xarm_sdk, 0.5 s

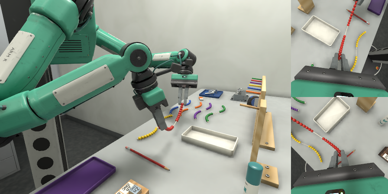R 290 -444 107, 36 0 -93, -3 -100 -2, 11. L 470 -271 104, -31 -43 -85, -81 58 1, 11. Camera 100 -850 313, 32 91 -27, 94 -33 -1
right.set_servo_cartesian([290.0, -444.5, 106.8, -179.1, -21.3, -1.8])
right.set_gripper_position(83)
left.set_servo_cartesian([469.7, -270.7, 104.0, 179.5, -31.8, -125.4])
left.set_gripper_position(83)

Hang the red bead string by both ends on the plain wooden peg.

right.set_servo_cartesian([292.2, -448.7, 114.5, -179.1, -21.5, -1.8])
right.set_gripper_position(2)
left.set_servo_cartesian([471.8, -272.1, 112.2, 180.1, -33.5, -123.9])
left.set_gripper_position(3)
